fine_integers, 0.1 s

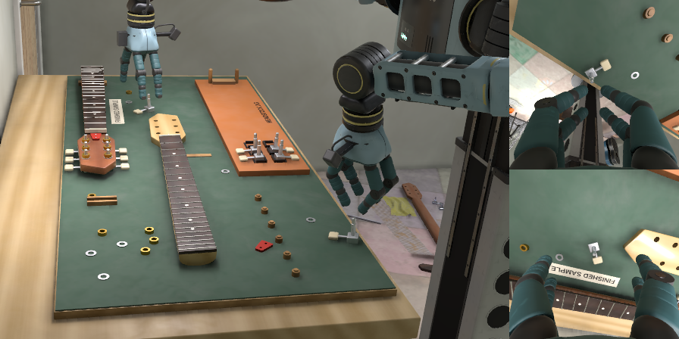R 593 -379 81, 0 0 -100, -26 97 0, 112, tips 19 -66 131, 19 66 131, -19 66 131, -19 -66 131. L 296 239 87, -16 -13 -98, 60 -80 1, 16, tips 19 16 131, 19 -16 131, -19 -17 131, -19 16 131. Base. Camera 725 1205 574, -23 -89 -40, -97 22 7
59341,-37879,8099,-4130,31132,33,11170,1857,-6589,13114,1857,6574,13120,-1857,6574,13120,-1857,-6575,13119,29610,23900,8693,29003,9559,-3006,1641,1861,1637,13116,1857,-1624,13147,-1857,-1666,13138,-1857,1600,13146,0,0,0

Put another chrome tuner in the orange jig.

59370,-37891,8081,-4123,31129,22,11170,1857,-6583,13117,1857,6567,13123,-1857,6567,13123,-1857,-6567,13123,29395,24325,8426,29134,9360,-3067,1643,1861,1596,13112,1857,-1633,13142,-1857,-1673,13133,-1857,1610,13142,6,8,4
